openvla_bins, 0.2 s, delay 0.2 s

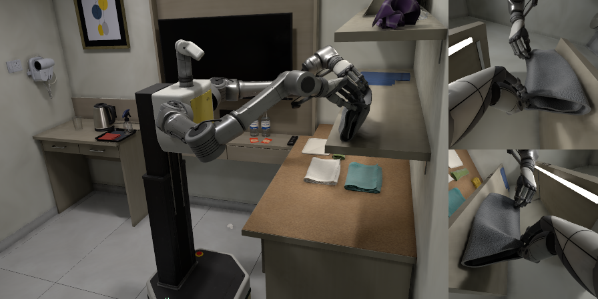R 434 -139 1310, 77 63 12, 46 -67 59, 2, tips 19 51 133, 26 70 135, 7 68 136, -11 63 131. L 523 -226 1517, 65 74 -16, 24 0 97, 1, tips 19 -50 133, 26 -68 136, 6 -65 135, -11 -60 131. Base. Camera 887, -7 -93 -36

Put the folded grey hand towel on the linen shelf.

140 139 128 129 123 136 1 128 128 128 128 128 128 128 128 128 128 128 128 140 139 128 134 128 136 0 128 128 128 128 128 128 128 128 128 128 128 128 128 128 128
